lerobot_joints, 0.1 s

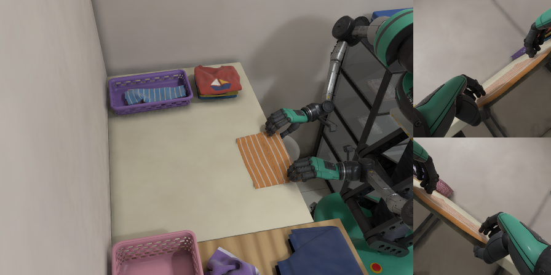R joints 19 70 -64 120 -74 -52 126, 458 -209 759, 75 14 -64, 63 14 77, 34, tips 16 24 124, 21 72 125, 4 74 125, -12 73 122, -27 75 110. L joints 70 31 -119 114 -42 -85 114, 456 -7 760, 72 -17 -67, -65 16 -74, 31, tips 16 -26 123, 21 -70 125, 4 -74 125, -12 -72 122, -28 -74 109. Torso joints 198. Base. Camera 918 780 1772, -14 -70 -69, -98 20 0
{"right_j1.pos": 18.5, "right_j2.pos": 70.4, "right_j3.pos": -64.3, "right_j4.pos": 120.2, "right_j5.pos": -74.3, "right_j6.pos": -52.2, "right_j7.pos": 126.1, "right_grip.pos": 35, "right_thumb_x.pos": 15.7, "right_thumb_y.pos": 24.3, "right_thumb_z.pos": 123.6, "right_index_x.pos": 20.7, "right_index_y.pos": 71.7, "right_index_z.pos": 125.0, "right_middle_x.pos": 4.2, "right_middle_y.pos": 74.3, "right_middle_z.pos": 125.1, "right_ring_x.pos": -12.4, "right_ring_y.pos": 72.5, "right_ring_z.pos": 121.7, "right_little_x.pos": -27.1, "right_little_y.pos": 75.2, "right_little_z.pos": 109.6, "left_j1.pos": 70.3, "left_j2.pos": 30.6, "left_j3.pos": -118.6, "left_j4.pos": 113.9, "left_j5.pos": -42.4, "left_j6.pos": -85.3, "left_j7.pos": 113.6, "left_grip.pos": 33, "left_thumb_x.pos": 15.7, "left_thumb_y.pos": -25.7, "left_thumb_z.pos": 123.4, "left_index_x.pos": 20.9, "left_index_y.pos": -70.3, "left_index_z.pos": 124.7, "left_middle_x.pos": 4.3, "left_middle_y.pos": -73.9, "left_middle_z.pos": 125.0, "left_ring_x.pos": -12.2, "left_ring_y.pos": -71.7, "left_ring_z.pos": 121.7, "left_little_x.pos": -27.7, "left_little_y.pos": -73.5, "left_little_z.pos": 109.1, "t1.pos": 197.8, "forward.pos": 0.0, "left.pos": 0.0, "turn_left.pos": 0.0}

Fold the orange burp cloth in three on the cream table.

{"right_j1.pos": 18.7, "right_j2.pos": 70.7, "right_j3.pos": -63.8, "right_j4.pos": 120.8, "right_j5.pos": -74.1, "right_j6.pos": -52.3, "right_j7.pos": 126.2, "right_grip.pos": 30, "right_thumb_x.pos": 14.7, "right_thumb_y.pos": 26.3, "right_thumb_z.pos": 124.6, "right_index_x.pos": 20.7, "right_index_y.pos": 67.7, "right_index_z.pos": 125.0, "right_middle_x.pos": 4.2, "right_middle_y.pos": 69.3, "right_middle_z.pos": 125.1, "right_ring_x.pos": -12.4, "right_ring_y.pos": 68.0, "right_ring_z.pos": 121.7, "right_little_x.pos": -27.1, "right_little_y.pos": 72.8, "right_little_z.pos": 109.6, "left_j1.pos": 70.1, "left_j2.pos": 30.6, "left_j3.pos": -118.6, "left_j4.pos": 113.5, "left_j5.pos": -44.3, "left_j6.pos": -85.7, "left_j7.pos": 114.4, "left_grip.pos": 31, "left_thumb_x.pos": 14.7, "left_thumb_y.pos": -24.7, "left_thumb_z.pos": 124.4, "left_index_x.pos": 20.9, "left_index_y.pos": -68.6, "left_index_z.pos": 125.1, "left_middle_x.pos": 4.3, "left_middle_y.pos": -71.7, "left_middle_z.pos": 125.3, "left_ring_x.pos": -12.2, "left_ring_y.pos": -67.9, "left_ring_z.pos": 121.7, "left_little_x.pos": -27.7, "left_little_y.pos": -70.5, "left_little_z.pos": 109.1, "t1.pos": 197.9, "forward.pos": -0.1, "left.pos": 0.0, "turn_left.pos": 0.0}
